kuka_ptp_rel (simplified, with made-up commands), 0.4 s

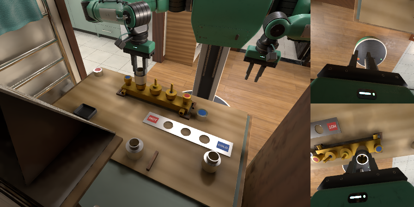R joints 80 62 -70 119 90 -101 67, 496 -301 144, 2 0 -100, -17 -98 -1, 34. L joints 99 43 -96 136 -85 86 -97, 380 140 118, 0 0 -100, -16 -99 0, 26. Torso joints 548. Camera 1076 -76 560, -69 -19 -70, -27 96 1

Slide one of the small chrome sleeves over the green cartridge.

R: PTP_REL {A1 -0.80, A2 0.12, A3 -0.35, A4 0.09, A5 -0.82, A6 0.77, A7 -0.15}
R: GRIP(25.7)
